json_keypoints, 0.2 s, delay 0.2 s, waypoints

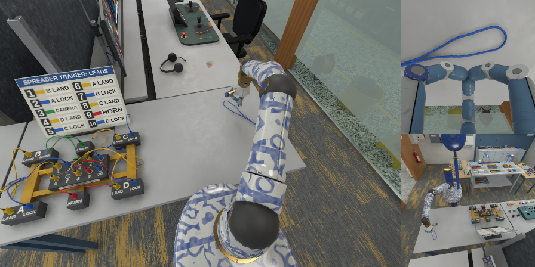R 677 -232 867, 19 -3 -98, 95 -23 19, 2, tips 0 -10 132, 8 4 133, -7 4 133. Base. Camera 11 134 1585, 56 -13 -81, -23 -97 0
{"arm": {"points": [654.7, -228.5, 984.7, 666.6, -229.3, 864.8, 687.6, -234.4, 869.0], "thumb": [0.0, -9.8, 132.4], "index": [7.7, 4.5, 132.8], "middle": [-7.1, 4.3, 132.7]}, "base": [0.0, 0.0, 0.000]}

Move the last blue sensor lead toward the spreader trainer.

{"arm": {"points": [661.7, -221.8, 977.9, 657.5, -213.0, 856.2, 696.5, -234.2, 861.6], "thumb": [0.0, -20.8, 132.4], "index": [17.8, 10.6, 133.0], "middle": [-16.5, 9.9, 132.9]}, "base": [0.0, -0.6, 0.000]}
